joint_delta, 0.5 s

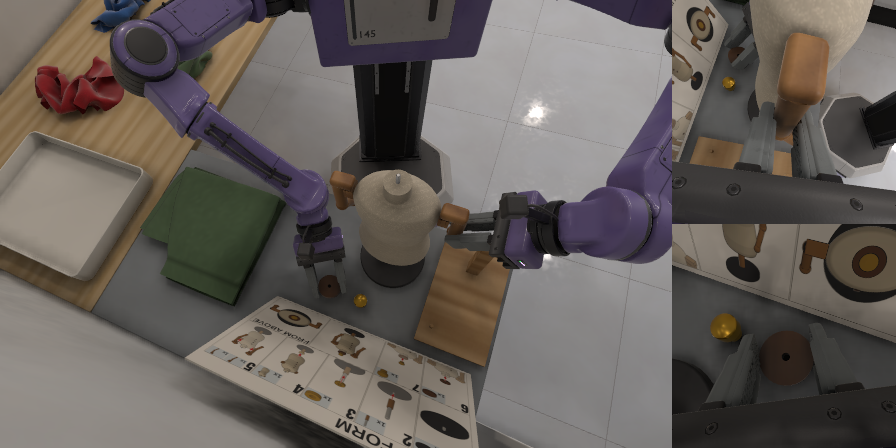R joints 108 37 42 110 17 47 89, 588 -148 799, 70 14 -70, 19 -98 0, 46. L joints 105 39 74 78 124 87 -105, 546 80 999, -22 -70 -68, -95 31 -1, 20. Torso joints 684. Base. Camera 757 -38 1559, -38 -12 -92, -3 99 -12

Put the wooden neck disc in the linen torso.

R791637400661715480320490 L500500499501499498501480 B500500500
